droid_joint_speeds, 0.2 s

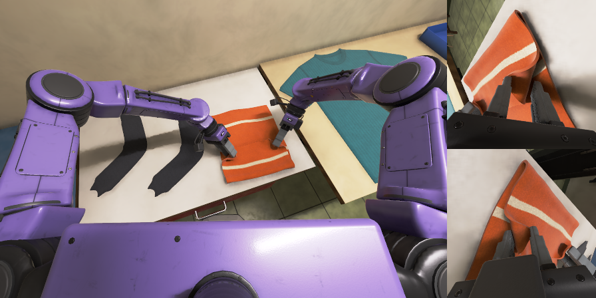R joints 103 22 20 71 15 -85 145, 459 -226 815, -54 35 -77, -65 42 64, 28. L joints 95 17 48 88 -14 -47 5, 415 -30 816, -34 -54 -77, 42 65 -64, 33. Torso joints 766. Base. Camera 113 -1 1460, 44 -1 -90, -2 -100 0

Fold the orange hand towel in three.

[0.03, 0.00, 0.00, -0.01, 0.02, -0.05, 0.03, 0.52, 0.03, 0.02, 0.00, 0.01, 0.02, -0.04, 0.01, 0.49, 0.000, 0.000, 0.000, 0.00]
